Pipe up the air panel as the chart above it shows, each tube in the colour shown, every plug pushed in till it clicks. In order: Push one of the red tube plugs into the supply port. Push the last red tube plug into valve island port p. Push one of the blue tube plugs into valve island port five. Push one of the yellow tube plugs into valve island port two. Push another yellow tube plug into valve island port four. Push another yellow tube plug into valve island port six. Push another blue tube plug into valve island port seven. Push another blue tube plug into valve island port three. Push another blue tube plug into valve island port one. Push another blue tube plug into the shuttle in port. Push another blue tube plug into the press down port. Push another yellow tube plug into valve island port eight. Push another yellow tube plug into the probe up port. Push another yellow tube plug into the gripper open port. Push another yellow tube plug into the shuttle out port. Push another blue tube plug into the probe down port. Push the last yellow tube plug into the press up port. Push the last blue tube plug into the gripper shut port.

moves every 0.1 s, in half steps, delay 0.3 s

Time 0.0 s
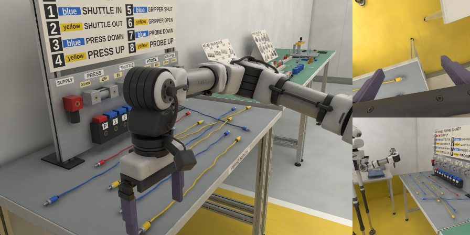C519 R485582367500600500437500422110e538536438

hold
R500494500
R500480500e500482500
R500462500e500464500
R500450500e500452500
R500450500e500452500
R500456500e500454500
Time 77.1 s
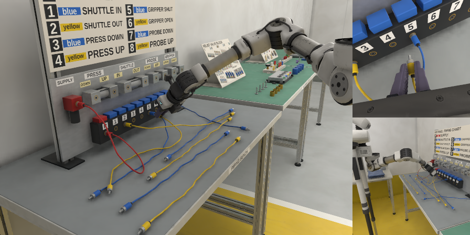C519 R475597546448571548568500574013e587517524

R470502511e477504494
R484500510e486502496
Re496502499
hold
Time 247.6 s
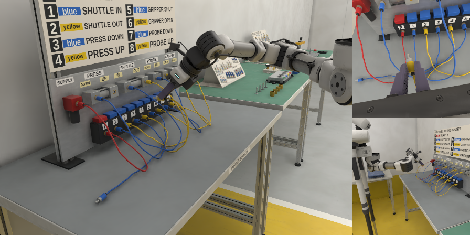C519 R477560497438572533547500588013e587534527

R421516552500506500500
R425518551
R434516544
R446512536502500502500
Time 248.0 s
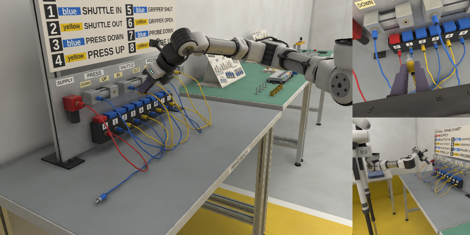C519 R460561508441571537553500585013e576534523

R459506526
R471502520
R484500510
hold
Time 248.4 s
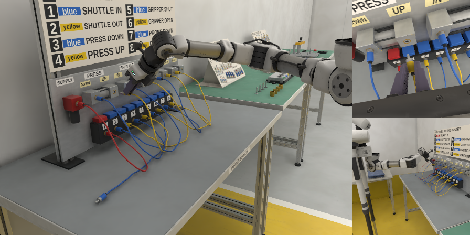C519 R450563515441571538554500584013e568536520

R500502500
hold
hold
R498500502500508500500
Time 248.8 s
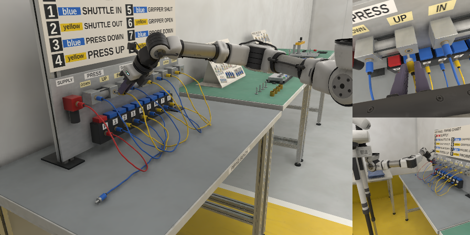C519 R447563516440571538554500584013e567536519

R498498502500514500500
R496498501502514500500
R498500502502510502500
R493500507
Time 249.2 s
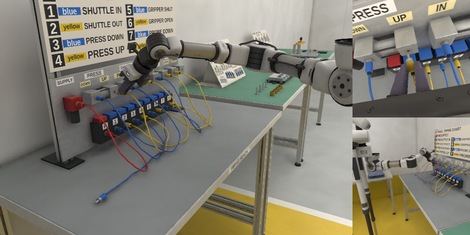C519 R447563517442571540557500582013e565535518

R489500508500502500500
R484500510
R484500510
R482500513
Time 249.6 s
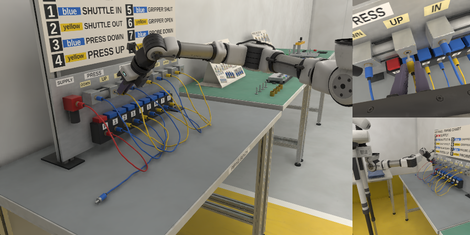C519 R445563518444570544561500579014e563535517

R482500513
R484502512
hold
R497502504
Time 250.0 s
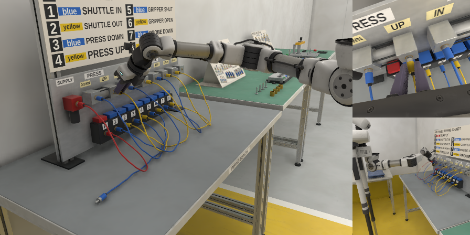C519 R443562519445571543562500579013e561535516

R502502500
R504502501
hold
hold
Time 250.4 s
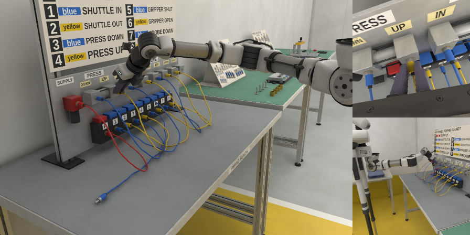C519 R443562519444571544561500579013e562535516

R502500500500502500514
R502500500500502498508
hold
hold
hold
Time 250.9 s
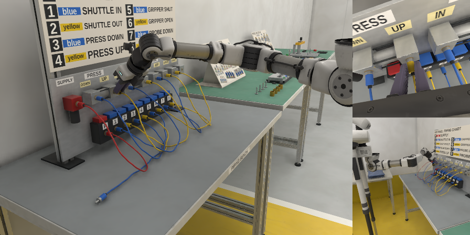C519 R443563519444570544562500579015e562535516

hold
R511486492
R521472483500498500500
R530464464500490502504
R533472447498482500500
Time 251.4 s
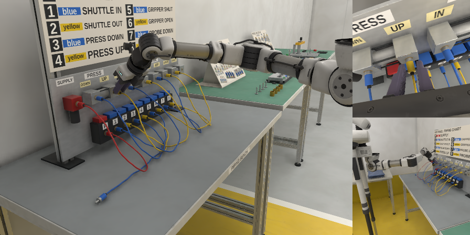C519 R443563519444570544562500578021e562535516

R528494429500472500500
R521516418500464500500
R514534413500462500497
R509538416498462500500
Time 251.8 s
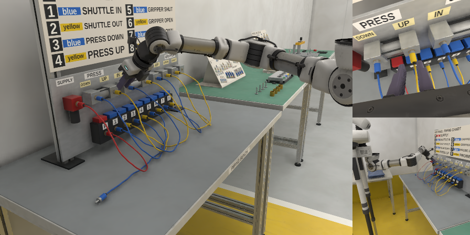C519 R449556511440570539555500584023e568533519

R507544418498460498500
R507544420500460498500
R507544420500460500500
R505544420498460500500
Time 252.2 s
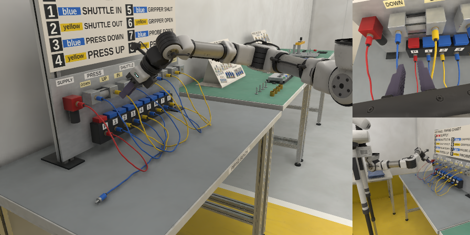C519 R452563493432570522531500595022e571538521

R505546422498460500500
R505546422500460500500
R507546422500462500500
R507544422500462500500
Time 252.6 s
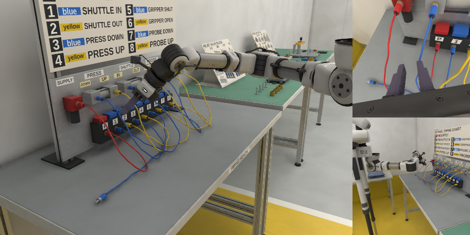C519 R453573475429571500500500600022e571545522

R507544420500460500500
R507544422498460500500
R507546422498460500500
R507546420500462500500
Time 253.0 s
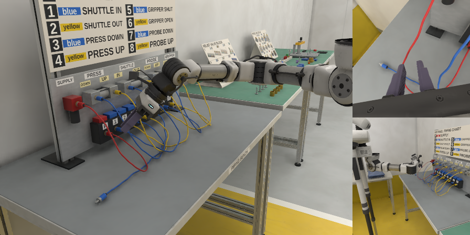C519 R455581461431571483476500597022e569551520

R507544420500462500500
R507544420500460500500
R506542424500460500500
R504540428500462500500
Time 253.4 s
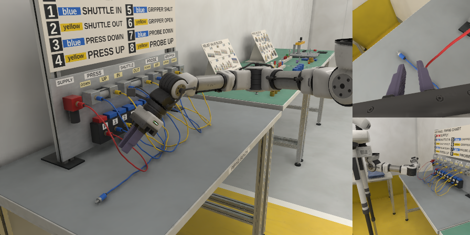C519 R456592443440571463448500585022e565556517

R496538439500464500500
R485534453500468500500
R479528468500478500500
R477522482500488500500
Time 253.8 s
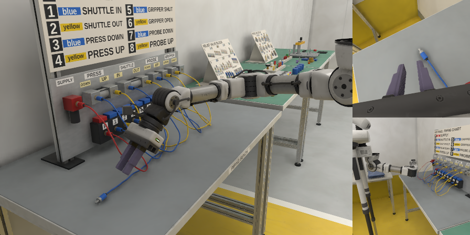C519 R457599430450571450429500570022e558561512

R483512491
hold
hold
hold
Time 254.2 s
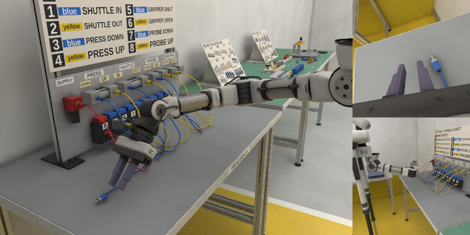C519 R453605424458571443420500560022e553564506

hold
R491510509
R481520515500498500500
R475528518500494500500
R473526518500490500500
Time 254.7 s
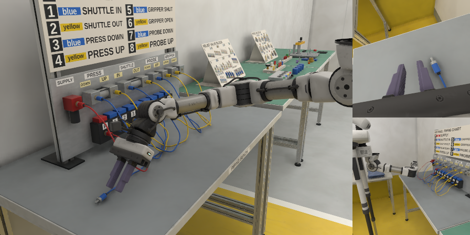C519 R453605424458571443420500560022e553565506

R471520520500488500500
R468514521500490500500
R471516520500492500500
R477522517500494500500
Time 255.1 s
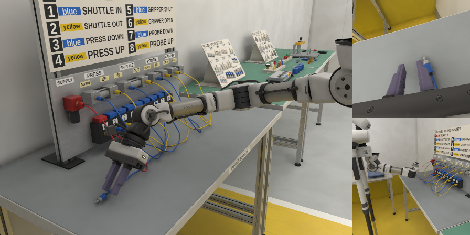C519 R447610428461571441416500555022e550568503

R489524508
R497522504
R500512500
hold
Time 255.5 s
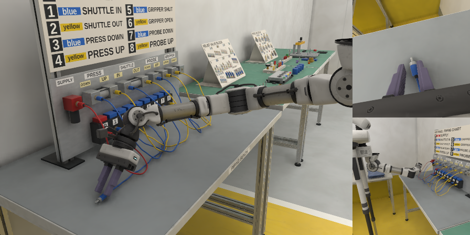C519 R442614431464571439414500551022e547570499

hold
R500500500500500500477
hold
hold
hold
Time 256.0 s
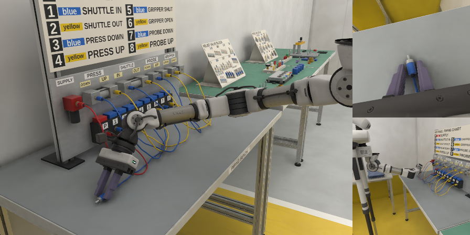C519 R442616431464571439414500551022e547571498

hold
hold
hold
hold
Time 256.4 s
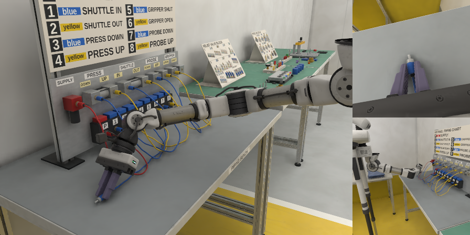C519 R442616431464571439414500551013e547571498

R502482500
R509466495500502500500
R537464486500510500500
R569480477500518500500
R592488484500522500500
R599492500498524500500
R600494518498524500500
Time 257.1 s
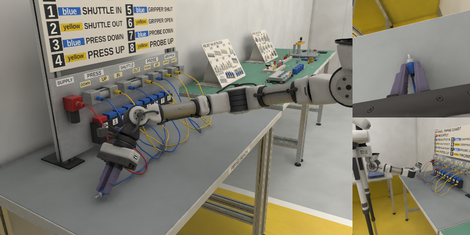C519 R447610429461571441416500555013e552567505

R598496534500524498500
R592496547500524498500
R588498555500526498500
R583498562500528500500
